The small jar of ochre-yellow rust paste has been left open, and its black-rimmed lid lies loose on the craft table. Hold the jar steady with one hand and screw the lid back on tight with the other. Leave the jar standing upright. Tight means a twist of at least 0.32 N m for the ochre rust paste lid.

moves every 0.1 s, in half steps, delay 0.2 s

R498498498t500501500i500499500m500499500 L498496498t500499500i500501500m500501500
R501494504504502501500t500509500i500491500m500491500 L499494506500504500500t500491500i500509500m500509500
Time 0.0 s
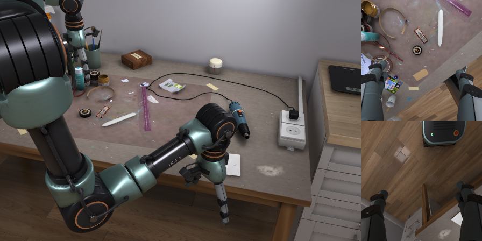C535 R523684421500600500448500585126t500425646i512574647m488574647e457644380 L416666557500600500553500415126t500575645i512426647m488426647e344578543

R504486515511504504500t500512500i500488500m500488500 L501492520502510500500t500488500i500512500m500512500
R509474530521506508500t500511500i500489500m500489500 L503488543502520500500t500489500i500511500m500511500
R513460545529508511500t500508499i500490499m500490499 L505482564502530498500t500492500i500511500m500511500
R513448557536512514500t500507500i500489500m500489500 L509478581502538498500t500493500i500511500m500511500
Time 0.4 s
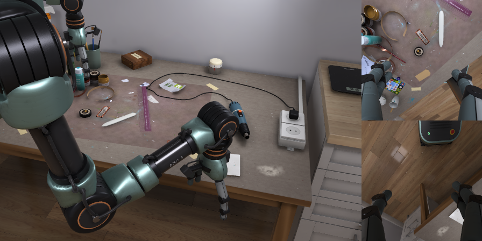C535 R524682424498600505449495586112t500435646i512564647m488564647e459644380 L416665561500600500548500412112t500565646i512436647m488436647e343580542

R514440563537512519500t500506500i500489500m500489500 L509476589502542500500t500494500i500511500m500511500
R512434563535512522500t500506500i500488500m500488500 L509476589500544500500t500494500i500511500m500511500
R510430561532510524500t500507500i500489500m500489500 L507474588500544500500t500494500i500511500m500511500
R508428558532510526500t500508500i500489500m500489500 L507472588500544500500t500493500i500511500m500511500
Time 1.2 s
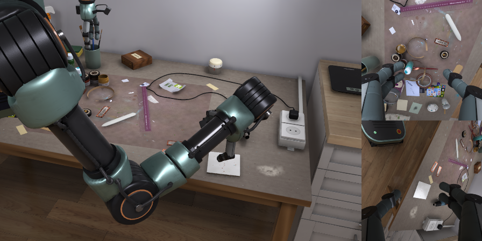C535 R528656450475582551473444578072t500452646i512541647m488541647e479638381 L420656597501600499491499400074t500549646i512458647m488458647e361604541

R506428550526508527500t500512498i500488498m500488498 L506470574502540500500t500495499i500507499m500507499
R503440541522506524500t500502500i500498500m500498500 L504472562504534501500i500501500m500501500
R502450533519504519500t500514498i500492499m500492499 L500476549504528501500t500492499i500507500m500507500
R502462523514504515500t500498501i500506501m500506501 L499482532504520501500t500481497i500513498m500513498
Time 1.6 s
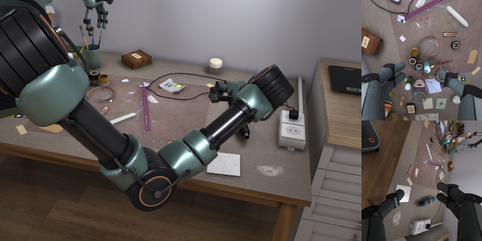C535 R529642461464568564488428569062t500458646i512537647m488537647e487633385 L422651612501600498466498406065t500543646i512461646m488461646e380603545

R502474514509504510500t500497500 L499486518504514501500t500499500i500499500m500499500
R501484508505502507500 L499490508504508501500t500505501
R499490504t500497500i500503500m500503500 L497494504502504500500
R498494500502500500500
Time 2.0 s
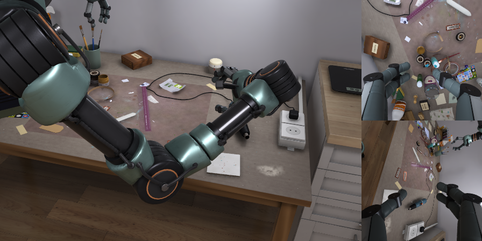C535 R530634467459556572499421561059t500462645i512537647m488537647e490631387 L422647621501600500450500413046t500532644i512469646m488469646e389597548

L500496498i500498500m500498500
hold
hold
hold
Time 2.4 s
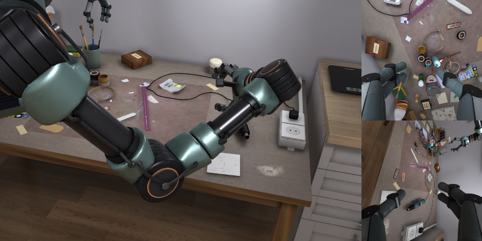C535 R530633468459555572500420560062t500460645i512539647m488539647e490631388 L422647621500600500449500414059t500539646i512463646m488463646e390597548

hold
hold
R499498494 L497494493
hold
L497494493
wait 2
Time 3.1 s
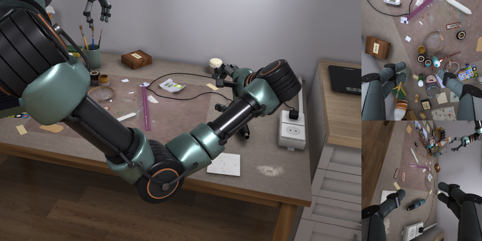C535 R530633468459555572500420560062t500460645i512539647m488539647e491631387 L422647621500600500449500414060t500539646i512462646m488462646e390597548

hold
R499502496 L499502496
R499510496e502512502 L499510496e506512501
R499524496e502524502 L499522496e508524501
R498534498e504534503 L499532496e508534501
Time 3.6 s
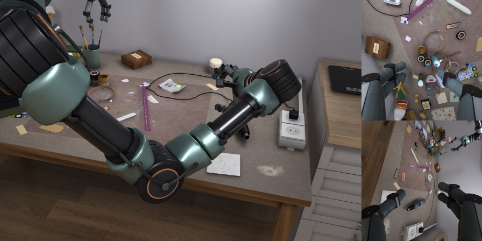C535 R530633468459555572500420560062t500460645i512539647m488539647e490631387 L422647621500600500449500414060t500539646i512462646m488462646e390597548

R500542498e502540502 L500540498e506540499
R500552498e500546502 L499552496e506546499
R498550498e500544500 L499548496e506544499
R498542498e500540502 L499540496e506540499
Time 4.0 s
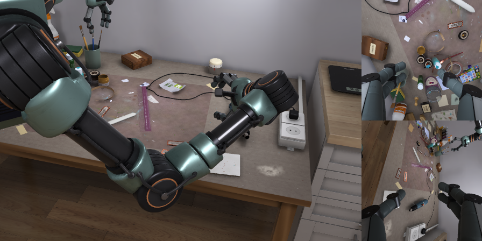C535 R530639467459555572500420560062t500460645i512539647m488539647e490638387 L422653621500600500449500414060t500539646i512462646m488462646e390604548

R499538496e502540502 L499538496e506540501
R499540496e504540503 L499540496e506542501
R501538496e504542503 L499538496e506542501
R500538498e504540503 L499536496e506540501
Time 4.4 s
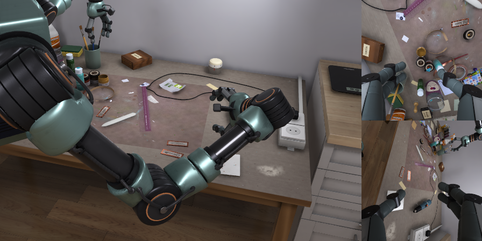C535 R530651468459555572500420560062t500460645i512539647m488539647e490647387 L422664621500600500449500414060t500539646i512462646m488462646e390613548

R498542498e502540502 L499538496e506540501
R498540498e502540502 L499538496e506540501
R498540498e502542502 L499540496e506542501
R500538498e504540503 L499538496e506542501
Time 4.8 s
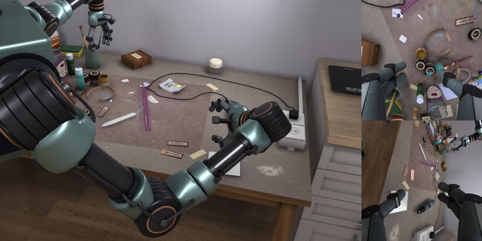C535 R530658468459555572500420560062t500460645i512539647m488539647e490656387 L422672621500600500449500414060t500539646i512462646m488462646e390622548

R499540496e502542500 L498538498e506542501
R499540496e502540500 L498538498e506540501
R499542496e502540500 L499540496e506540501
R500538498e502538502 L499538496e506540499
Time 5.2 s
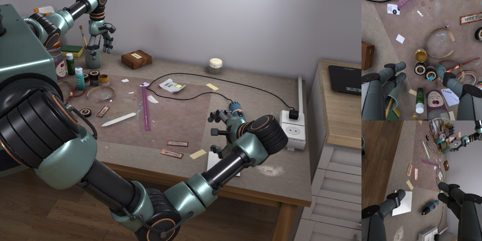C535 R530668468459555572500420560062t500460645i512539647m488539647e490665387 L422682621500600500449500414060t500539646i512462646m488462646e390631548

R500540498e502540502 L499538496e506542501
R498538498e502542502 L501538496e506542501
R498532498e504540503 L501532496e506540501
R498522498e506532503 L498520498e504532501
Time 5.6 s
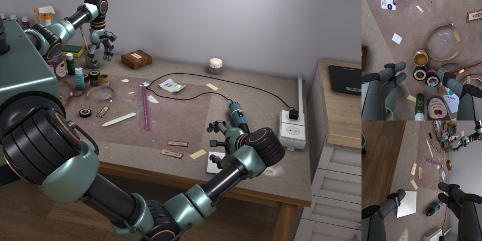C535 R530677467459555572500420560062t500460645i512539647m488539647e490674387 L422691621500600500449500414060t500539646i512462646m488462646e390640548

R500512498e504518503 L498508498e504516501
hold
R499498496 L499496496
hold
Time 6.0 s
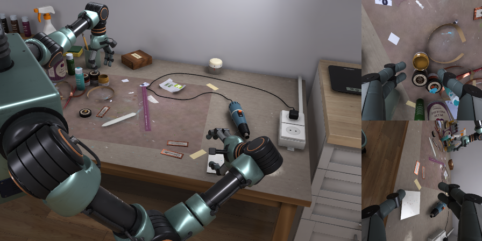C535 R530683468459555573500420560062t500460645i512539647m488539647e491681387 L422697621500600500449500414060t500539646i512462646m488462646e390647548

hold
L498502498t500499500i500501500m500501500
L498516498t500496499i500502500m500502500
L500532498t500487498i500509499m500509499
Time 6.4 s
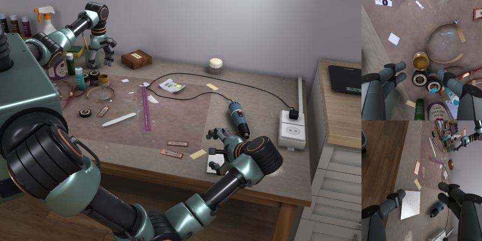C535 R530683467459555572500420560062t500460645i512539647m488539647e491681387 L422697621500600500449500414060t500539646i512462646m488462646e390647548

L501542496t500496499i500503500m500503500
L501542496t500487498i500511499m500511499
L501534496t500505501i500497501m500497501
L499526496
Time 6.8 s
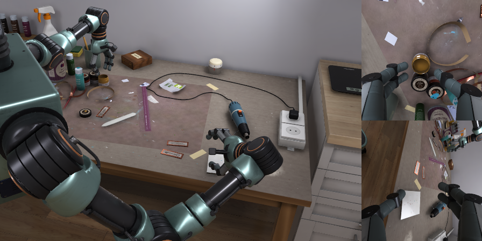C535 R530683467459555572500420560062t500460645i512539647m488539647e491681387 L422702621500600500449500414049t500532645i512467646m488467646e391648547

L498514498
L498506498
Li500499500m500499500
hold
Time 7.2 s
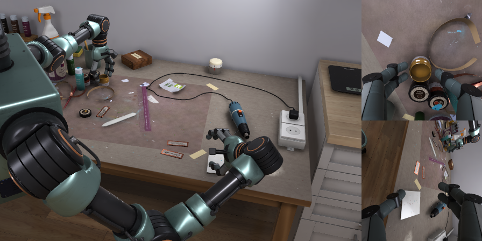C535 R530683467459555572500420560062t500460645i512539647m488539647e491681387 L422709621500600500449500414050t500534645i512466647m488466647e392649547

hold
L499496496t500495500i500505500m500505500
L499496494
Lt500495500i500505500m500505500
L499496496t500495500i500506500m500506500
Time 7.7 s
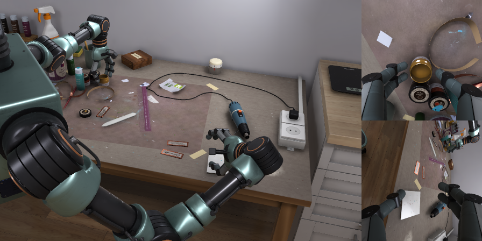C535 R530683467459555572500420560062t500460645i512539647m488539647e491681387 L422709621500600500449500414050t500534645i512467647m488467647e392649547

Lt500495500i500506500m500506500
Lt500495500i500506500m500506500
Lt500495500i500506500m500506500
Lt500500499i500506500m500501500
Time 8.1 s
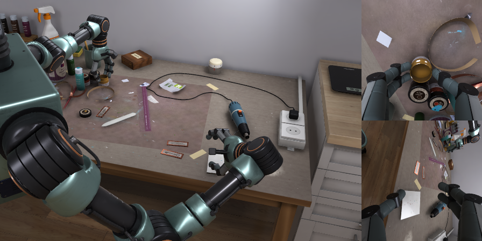C535 R530683467459555572500420560062t500460645i512539647m488539647e491681387 L422709621500600500449500414038t500528645i512473647m488473647e392649547

Lt500497499i500502499m500503499
Lt500493498i500504498m500505498
Lt500490498i500504498m500506498
R500498500502500502500 L501492496
R502494511503502509500 L503478496i500506499
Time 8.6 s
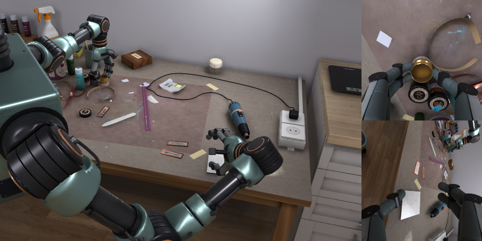C535 R530683467459555572500420560062t500460645i512539647m488539647e491681387 L422709621500600500449500414035t500528645i512476647m488475647e392649547

R506486525506506515500 L509460493500498500500
R509476544508510526500 L536446482496490499500m500507499
R512468559508512534500 L564442468492480499500m500507498
R516464572511514540500 L584448460490474498500t500491497i500507498
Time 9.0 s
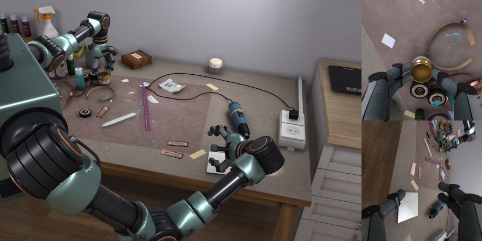C535 R531681472456550575508419558062t500460645i512539647m488539647e491680389 L424704620500600500451500413034t500526645i512475647m488475647e391649547

R517462578513516545500 L593454455488470498500
R515462578513516545500 L595458453488470498500
R515462578511516544500 L596458449490472498500
R515464578513516545500 L594456447490472500500
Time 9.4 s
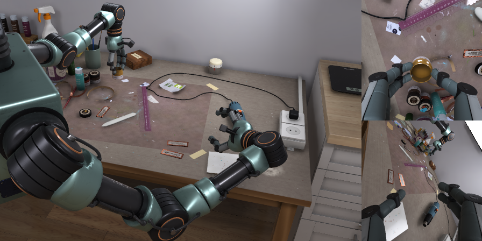C535 R534673488452529583538422550062t500460645i512539647m488539647e495674398 L442694612503600492468494405033t500526645i512476647m488475647e402646546

R513466575513516545500 L592456447490470500500
R510470573514516547500 L595454445492470499500
R509476566515516545500 L591456444492472499500
R506484562517516543500 L589454444492472499500
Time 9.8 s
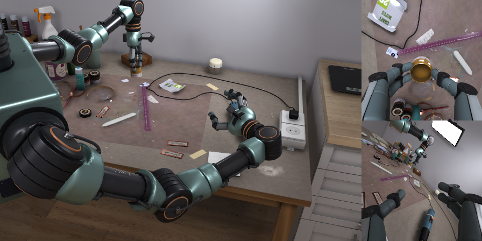C535 R537666505456506589567436537062t500460645i512539647m488539647e496668408 L463686602505599486489487402033t500526645i512476647m488475647e415641544

R501490555517516543500 L587454442494470501500
R498500548519516542500 L586454438494470501500
R496508538520516540500 L584452435494472499500
R491512527519514534500 L582452433494472499500
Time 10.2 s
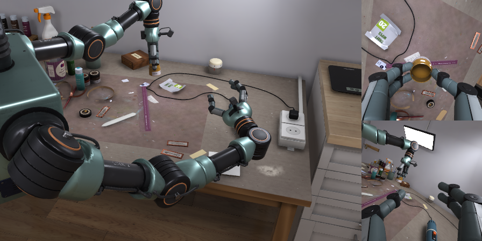C535 R539662518468482593588458522062t500460645i512539647m488539647e495664415 L482677590508598482510482402033t500526645i512476647m488475647e427635539

R489512518516512527500 L581450429494470501500
R492510511511510520500 L578450426496470501500
R493508505508506514500 L574450423496470501500
R494504501505504509500 L570450421496470501500
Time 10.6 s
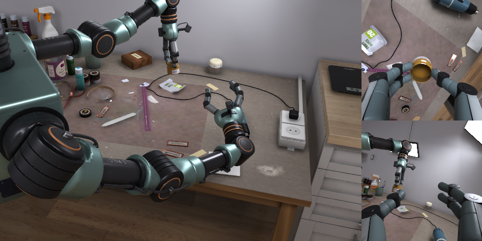C535 R538665524481466592596476511062t500460645i512539647m488539647e491664419 L498668579511597480528478407033t500526645i512476647m488475647e437628533

L567452418496470501500
R496498497502502502500 L565454414496470501500
L562456411495470503500
L558458409495470503500
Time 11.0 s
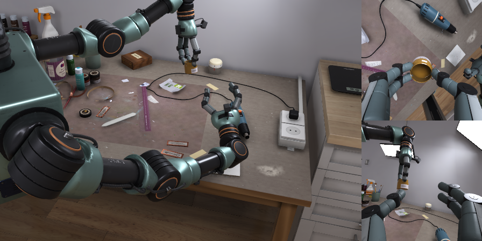C535 R538666526487461591598483507062t500460645i512539647m488539647e489664420 L515657560515597480550475417033t500526645i512476647m488475647e445623526

L555462406495470503500
L551476405495470503500
L545494412495472503500
L534516431498480502500
